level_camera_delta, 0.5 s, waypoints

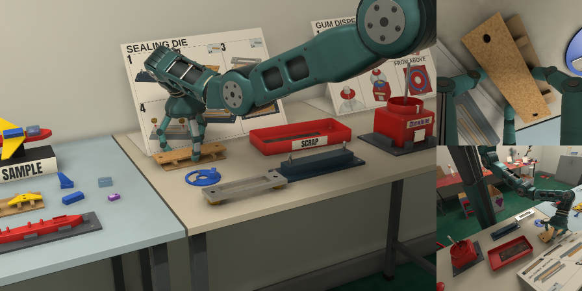R -96 494 1233, 0 100 0, -58 0 -81, 77, tips 0 -46 153, 41 23 153, -41 24 152. Base. Camera 517, -1 37 93, 100 4 0

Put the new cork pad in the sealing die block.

R500500500500500500471t500517496i476486493m522488494 B500500500
